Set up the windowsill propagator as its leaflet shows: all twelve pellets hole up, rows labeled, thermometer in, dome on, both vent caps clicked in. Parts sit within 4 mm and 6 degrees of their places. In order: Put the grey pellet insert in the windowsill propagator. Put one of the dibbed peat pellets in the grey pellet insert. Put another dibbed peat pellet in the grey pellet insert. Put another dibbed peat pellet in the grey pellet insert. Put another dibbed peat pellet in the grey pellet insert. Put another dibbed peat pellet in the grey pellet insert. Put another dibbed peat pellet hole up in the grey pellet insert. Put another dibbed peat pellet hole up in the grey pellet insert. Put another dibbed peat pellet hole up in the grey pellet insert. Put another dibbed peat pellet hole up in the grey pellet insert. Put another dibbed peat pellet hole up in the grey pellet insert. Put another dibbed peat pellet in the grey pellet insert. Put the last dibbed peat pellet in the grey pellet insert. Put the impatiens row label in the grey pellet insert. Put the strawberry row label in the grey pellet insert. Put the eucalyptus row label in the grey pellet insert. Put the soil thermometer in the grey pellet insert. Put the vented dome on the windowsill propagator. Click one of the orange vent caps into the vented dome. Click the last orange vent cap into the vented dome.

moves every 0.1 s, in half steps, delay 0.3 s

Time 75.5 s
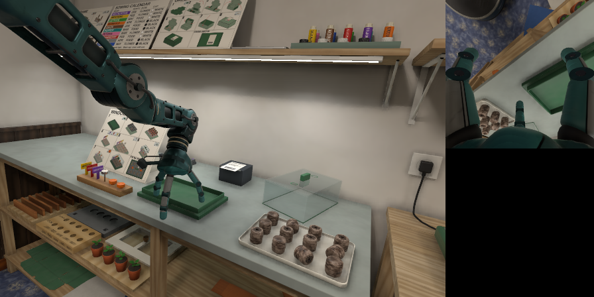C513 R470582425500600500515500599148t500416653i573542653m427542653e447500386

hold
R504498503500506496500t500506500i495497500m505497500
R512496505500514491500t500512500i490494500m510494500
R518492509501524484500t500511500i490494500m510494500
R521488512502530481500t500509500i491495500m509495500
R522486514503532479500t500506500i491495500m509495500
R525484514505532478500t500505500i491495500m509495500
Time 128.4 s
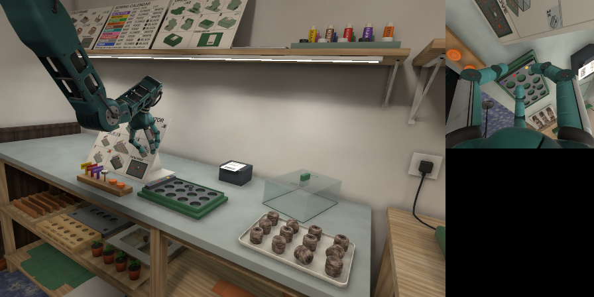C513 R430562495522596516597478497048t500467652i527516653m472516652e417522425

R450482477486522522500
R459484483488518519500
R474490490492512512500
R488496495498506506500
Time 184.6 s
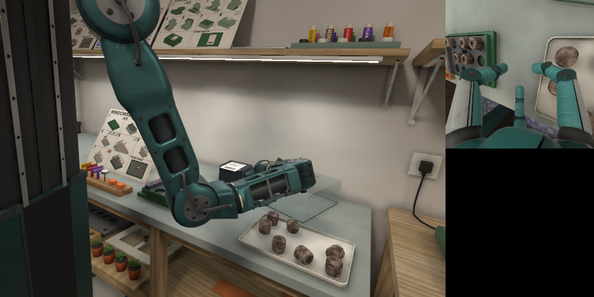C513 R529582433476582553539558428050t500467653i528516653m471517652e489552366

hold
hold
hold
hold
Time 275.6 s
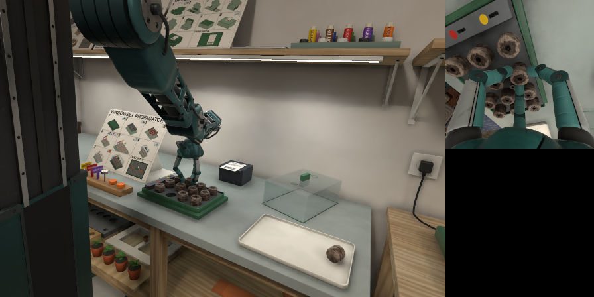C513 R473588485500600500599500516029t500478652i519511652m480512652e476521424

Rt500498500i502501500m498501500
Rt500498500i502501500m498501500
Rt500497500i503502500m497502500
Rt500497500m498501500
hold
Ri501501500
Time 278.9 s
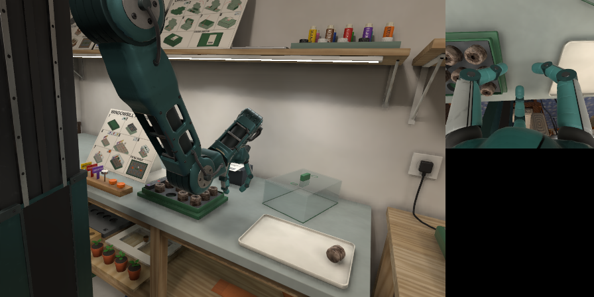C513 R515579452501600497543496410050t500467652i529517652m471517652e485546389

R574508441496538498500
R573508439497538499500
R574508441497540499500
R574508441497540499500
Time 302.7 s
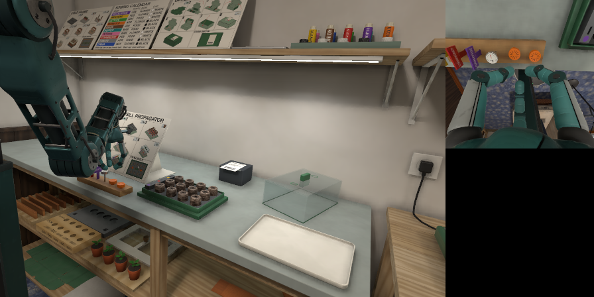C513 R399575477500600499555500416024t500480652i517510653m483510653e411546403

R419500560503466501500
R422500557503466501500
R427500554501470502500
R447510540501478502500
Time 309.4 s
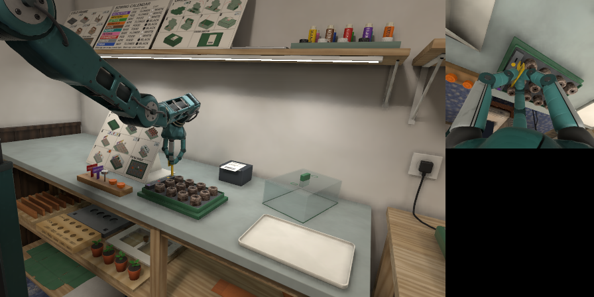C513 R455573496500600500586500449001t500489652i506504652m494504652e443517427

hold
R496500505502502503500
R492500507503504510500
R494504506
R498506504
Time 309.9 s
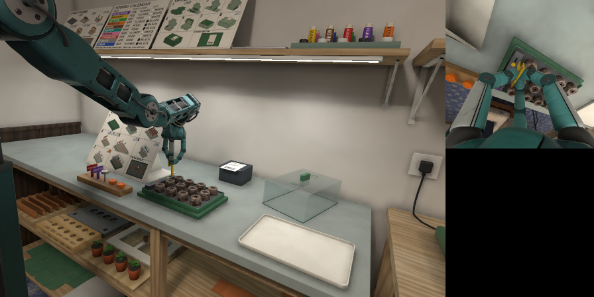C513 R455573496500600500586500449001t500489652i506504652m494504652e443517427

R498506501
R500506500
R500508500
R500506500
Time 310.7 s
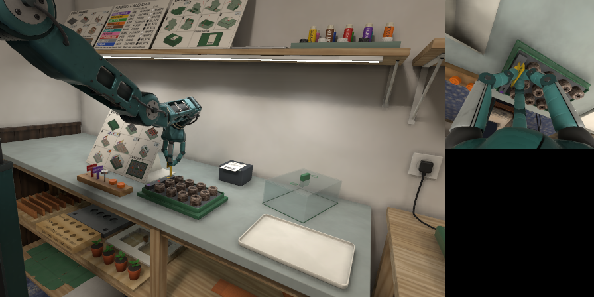C513 R454575498496600501585504447001t500489652i506504652m494504652e444516427

R499510498
R501520497t500507497i492496496m508496496
R501518497t500502499i497498499m503498499
Rt500499500i501500500m499500500
Rt500499500
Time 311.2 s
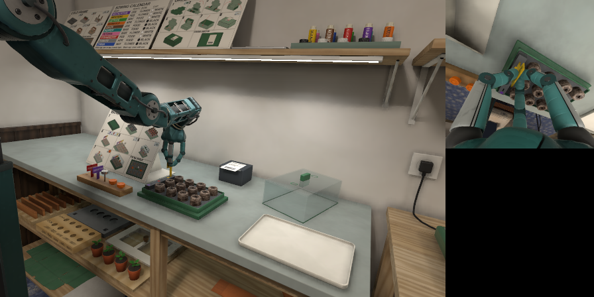C513 R454576498496600501585504447001t500489652i506504652m494504652e444516427

Rt500499499i502501499m498501499
Rt500498499i502501499m498501499
Rt500495500i506504500m494504500
Rt500494500i507504500m493504500
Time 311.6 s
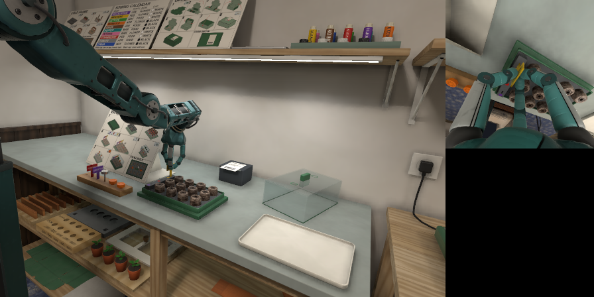C513 R454578497496600501585504447004t500486653i508504652m492504652e444516427

Rt500497500i506503501m494503501
hold
Rt500501500
Rt500501500
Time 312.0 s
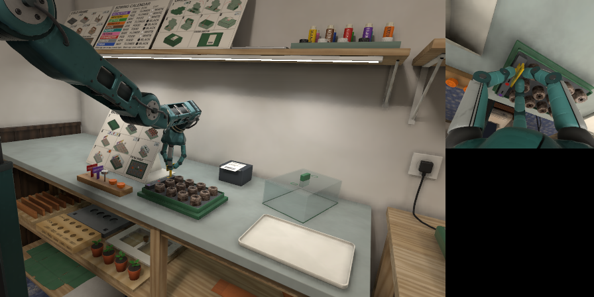C513 R454578497496600501585504447016t500481652i513508652m487508652e444516427

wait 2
R498472501
R492446502t500498500i503502500m497502500
R459444501500498500500
R423462498i502501500m498501500
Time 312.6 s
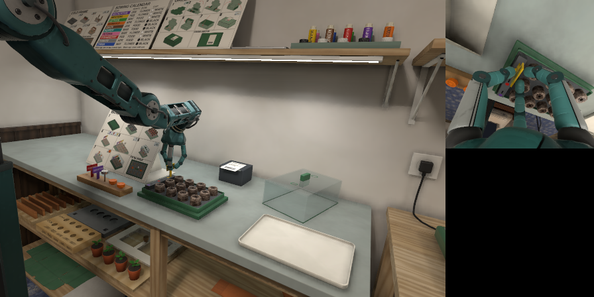C513 R454578497496600501585504447019t500482652i515509652m485509652e444516427

R397482497499498498500
R386494499
R384500500499498498500
R387500500
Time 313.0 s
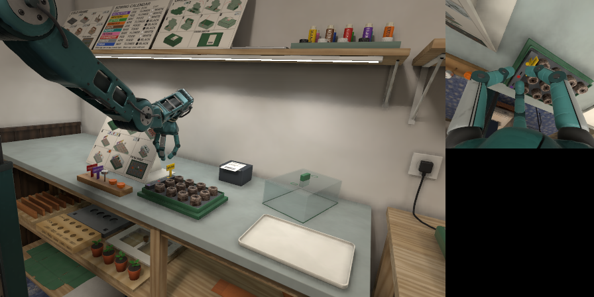C513 R443568498496600502585504448024t500480652i517510652m483510652e439520427

R386500499499500498500
R386500499499500498500
R384498500499498498500
R384500500
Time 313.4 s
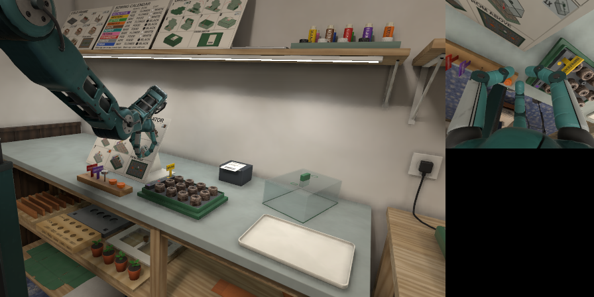C513 R423568498497600501586503449024t500480652i517510652m483510652e426527425

R387500500500498500500
R389502499
R396514500501498497500
R409530499
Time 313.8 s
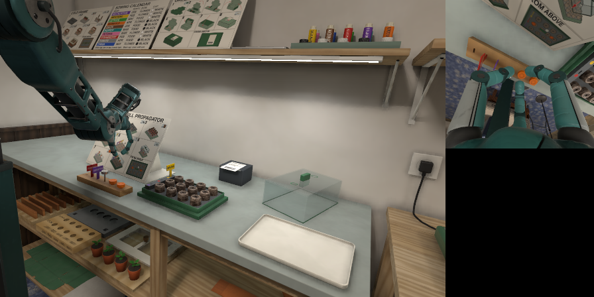C513 R396568497499600500586501450024t500480652i517510652m483510652e414529425

R443544498
R478550499
R497536499
R503514501
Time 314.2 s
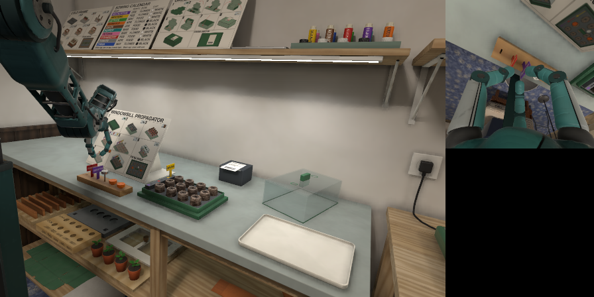C513 R376572497501600500587499451024t500480652i517510652m483510652e403528425

hold
hold
hold
R496512498
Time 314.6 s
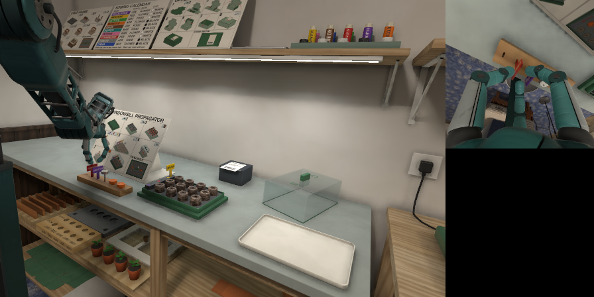C513 R374578497500600500587500451024t500480652i517510652m483510652e401529424

R492524498498498501500t500502500i498499500m502499500
R494532497i498499499m502499499
R497528499t500505498i494496497m506496497
R499518498t500503500i497498500m503498500
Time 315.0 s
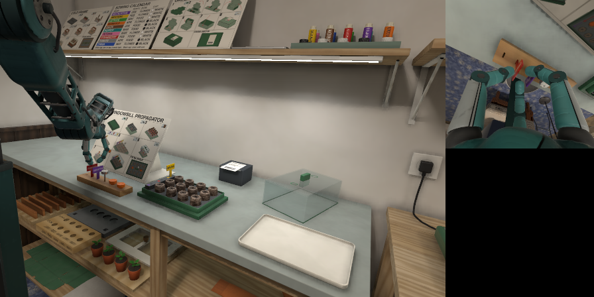C513 R374578497500600500587500451024t500480652i517510652m483510652e401529424

R500506500t500502499i497498499m503498499
Rt500499501i502501501m498501501
Rt500501500i499500500m501500500
Rt500504499i496497498m504497498
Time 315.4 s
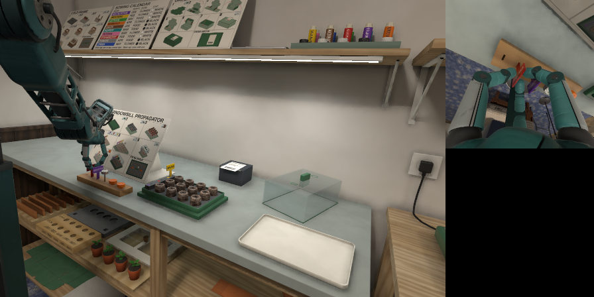C513 R373584497500600499587500451014t500484652i513508651m487508651e401529424

Rt500503501i498499501m502499501
Rt500503501i498499501m502499501
Rt500503501i499499502m501499502
Rt500505500i497498501m503498501
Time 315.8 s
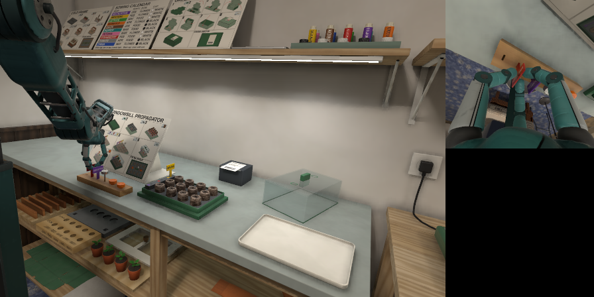C513 R373584497500600500587500452010t500486651i511507651m489507651e401529424

Rt500501500i496498500m504498500
Ri500500499m505497500
Ri500500499m506497499
Rt500503499i497498499m502499499
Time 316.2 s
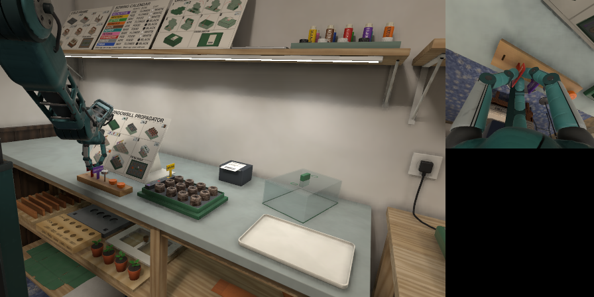C513 R373584497500600500587500452007t500489653i510506653m490506653e401529424

Rt500507497i492496497m505497496
Rt500510495i489493494m508495494
Rt500511494i489493493m510494493
Ri491494495
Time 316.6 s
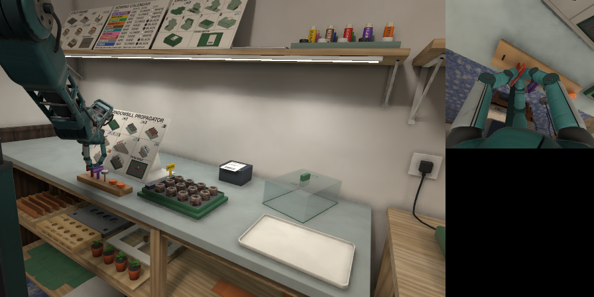C513 R373584497500600500587500452005t500488653i510506652m493504653e401529424

Rt500510495i491494495
Ri492494495
hold
R500498500
R500490500
R500480500i492494495m509494495
R500476500i492494495m508494495
R500474500i492494495m508494494
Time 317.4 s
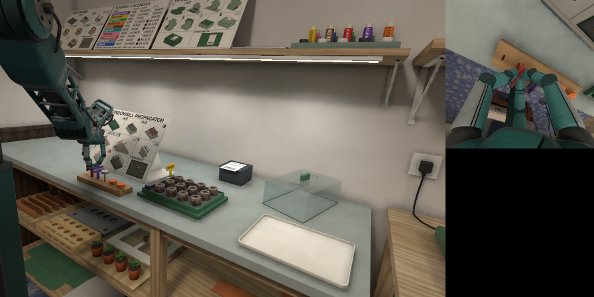C513 R373584497500600500587500452001t500489653i507504652m493504652e401529424

R500460500i492493495m508494494
R503442498i492493495m508494494
R527436494i492493495m508493495
R555440491i493493495m508493495
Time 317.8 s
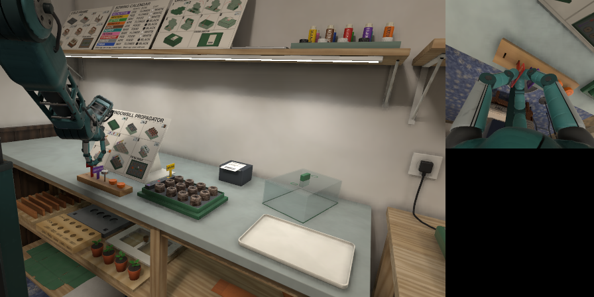C513 R373580497500600500587500451001t500489653i507504652m493504652e401528424

R584464486500502500500i493493495m508493495
R601486483i493493495m508493495
R609500481i493493495m508493495
R608500484497502499500i493493495m508493495
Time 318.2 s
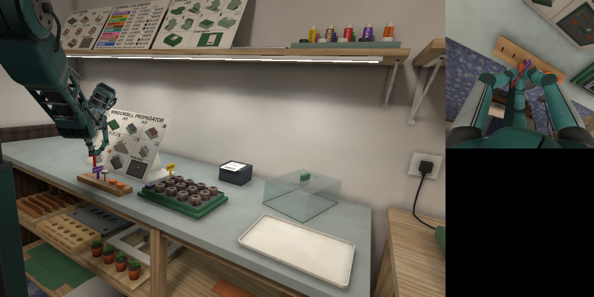C513 R379568496500600500587500451001t500489653i507504652m493504652e404528425

R608502484i493493495m508493494
R607500482i493493495m508493494
R609500481500502500500i493493495m508493495
R609500481i493492495m507493495
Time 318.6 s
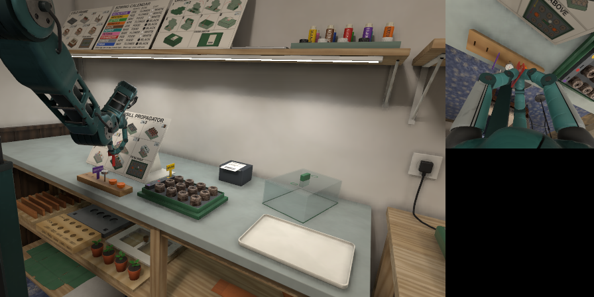C513 R400566493500600500587500450001t500489653i507504652m493504652e414532422

R610502483i493492495m507493495
R608502484i493492495m507493495
R604504484499502498500t500511495i493492495m507493495
R595512485i494492495m507492495
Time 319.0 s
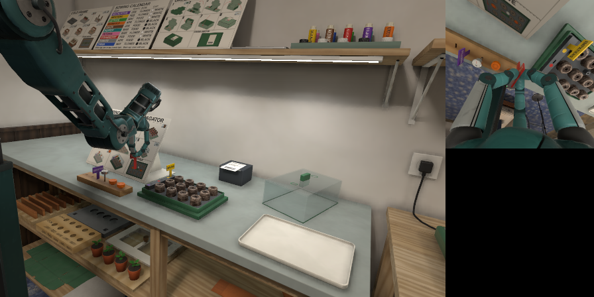C513 R423566489499600500586501449001t500489653i507504652m493504652e426533420

R561528490i494492495m507492495
R527540494i494492496m507492495
R505532497i494492496m507492495
R500512500500500500500i494492496m507492495
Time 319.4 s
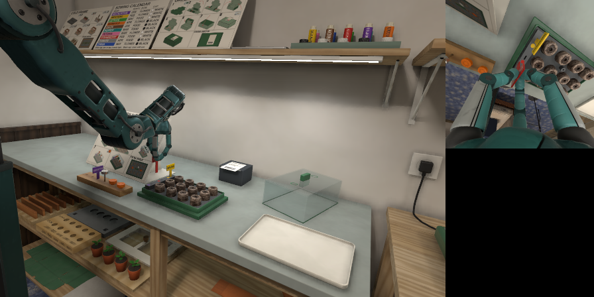C513 R444567486500600500586500448001t500489653i507504652m493504652e436531418

Ri494492495m507492495
R500500500i494492495m507492495
Ri494492495m507492495
Ri494492495m507492495
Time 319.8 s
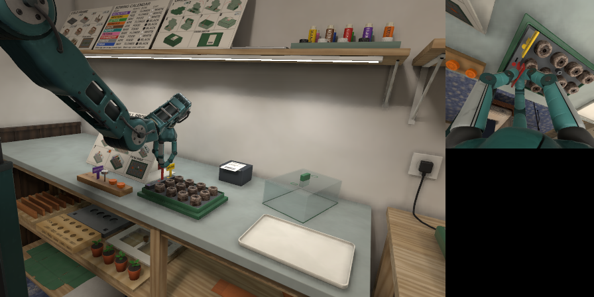C513 R448573485500600500586500448001t500489653i507504652m493504652e438531417

Rt500511494i494492495m506492495
Ri494492495m506492495
Ri494492495m506492495
Ri494492495m506492495
Ri495492496m506492495
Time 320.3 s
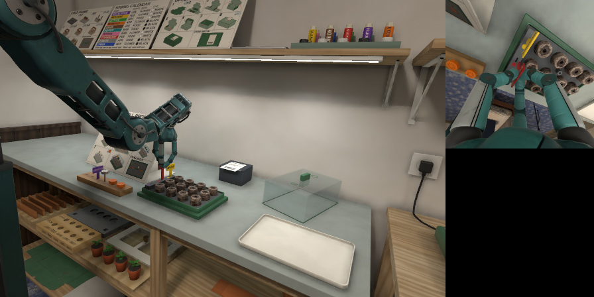C513 R448573485500600500586500448001t500489653i507504652m493504652e438531417

R496500505504500502500i495492496m506492495
R493500508505500504500i495492496m506492495
R494504506505500504500i495492495m506492495
R498506501i495492496m506492495
R500508500i495492496m506492495
R500506500i495492496m506492495
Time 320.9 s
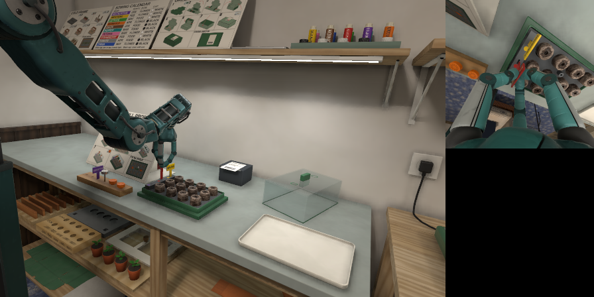C513 R447573486498600502586503449001t500489653i507504652m493504652e438532417

R500506500i495492496m505492495
R500506500i495492496m505492496
Ri495492496m505492496
R500502500i495492496m505492496
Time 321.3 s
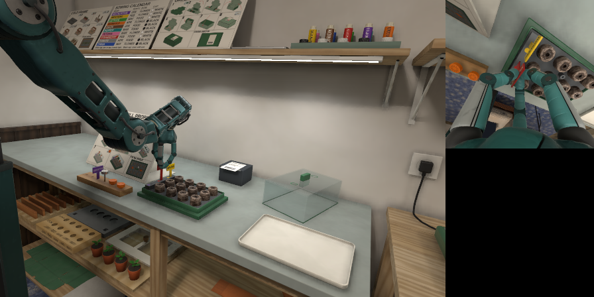C513 R447575486497600502586504449001t500489653i507504652m493504652e438532417

Ri495492496m505492495
Ri495492496m505492495
R499502498i495492496m505492496
R499512498i495492496m505492496
R500520500t500509496i496494497m504494497
R500516500t500503499i499498499m501498499
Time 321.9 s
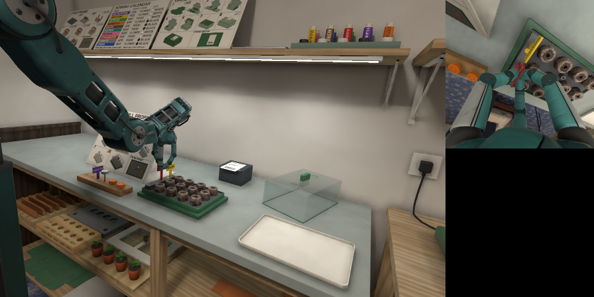C513 R447575486497600502586504449002t500489653i507504652m493504652e438532417

Rt500499500i501500500m499500500
Rt500499500i501501500m499501500
Rt500499500i502501500m498501500
Rt500498499i503501500m498501500
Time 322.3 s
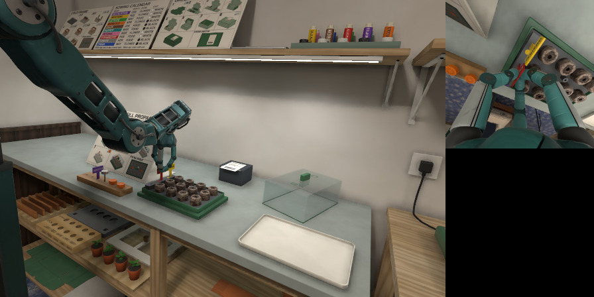C513 R447578486497600502586504449002t500489653i507504652m493504652e437533416

Rt500495499i506504500m494503500
Rt500494499i506504500m494504500
Rt500497500
hold
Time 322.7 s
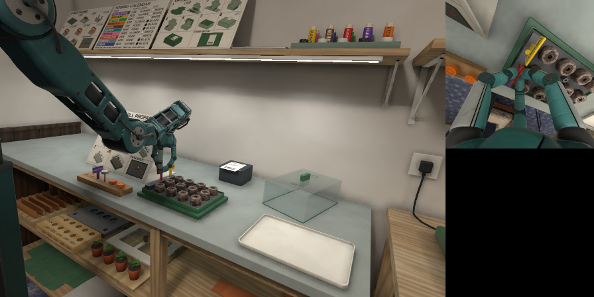C513 R447578486497600502586504449007t500486653i509505652m491505652e437533416

hold
hold
R497476499t500498500i502501501m497502501
R488456500
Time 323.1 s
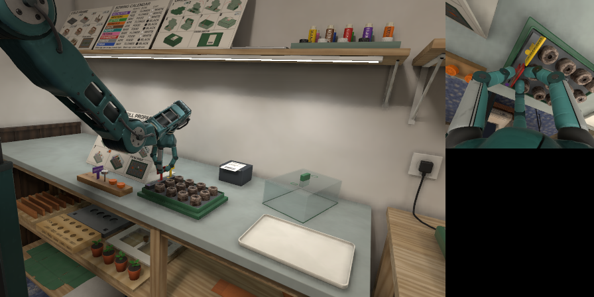C513 R447578486497600502586504449019t500482652i515509652m485509652e437533416

R455460505t500498500m498501500
R422482508499498498500i501501500
R399496509
R395498510497500499500
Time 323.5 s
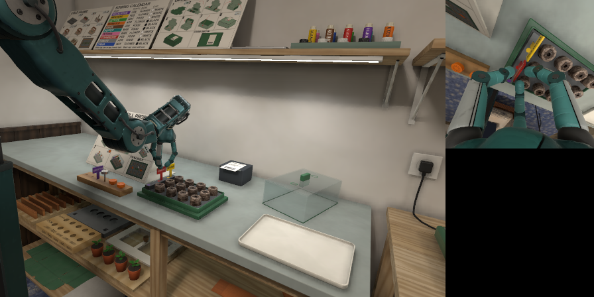C513 R445573486497600503586504448023t500480652i516510653m483510653e437532416

R397500509497500499500
R398500510
R398500510500498500500
R396500511500498500500
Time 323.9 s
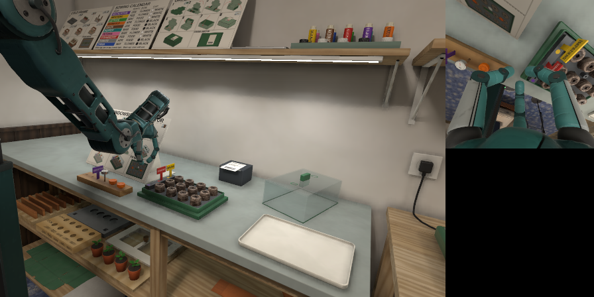C513 R425572488498600501586502449024t500480653i517510652m483510652e428535417

R398500510499498498500
R398500510
R402502510
R410510508500500500500
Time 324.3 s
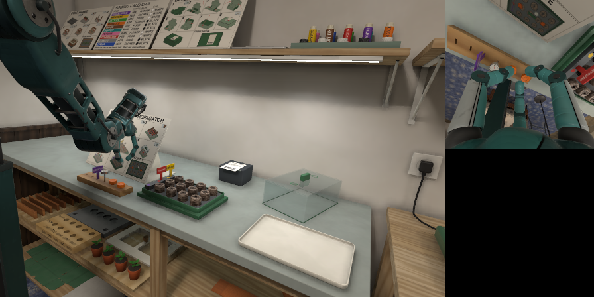C513 R403572490499600501587501450024t500480653i517510652m483510652e417535418

R440526504
R473536502
R496528500
hold
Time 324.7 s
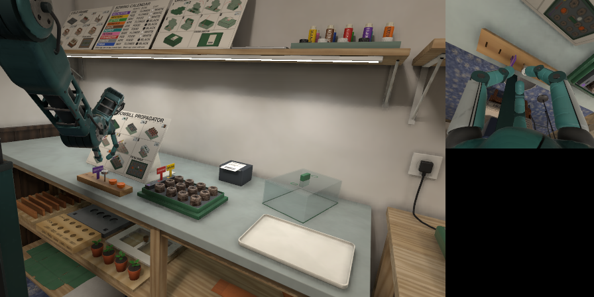C513 R384573492500600500587500450024t500480653i517510652m483510652e407533420

R502502499
hold
hold
hold
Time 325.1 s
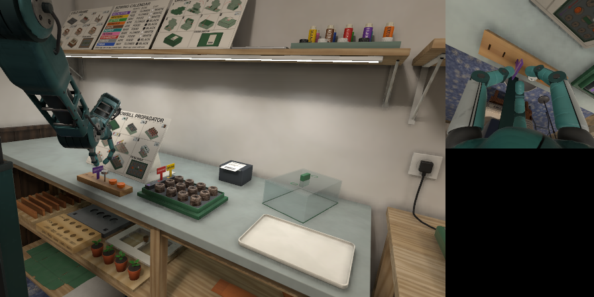C513 R382578493500600500587500450024t500480653i517510652m483510652e406534420

R496512498500498500500
R494524497t500503500i498499500m502499500
R494532497t500505500i496498500m504498500
R497528499500498500500
R499518498t500503498i496498498m504498498
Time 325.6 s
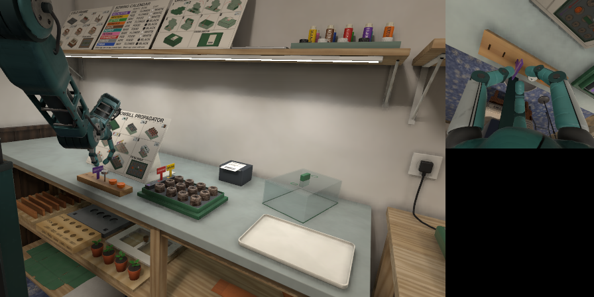C513 R382578492500600500587500451024t500480653i517510652m483510652e406534419

Rt500501500i499499500m501499500
hold
Rt500501501i499500501m500500501
Rt500504500i496498500m503498500
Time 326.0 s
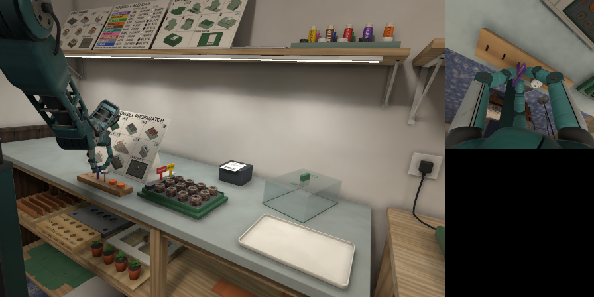C513 R381584492500600500588500452016t500484652i514508653m486508652e405535419

Rt500505500i496497500m504498500
Rt500505500i495497500m504498500
Rt500501500i495497500m504498500
Rt500499500i500500499m504497500
Rm505497499
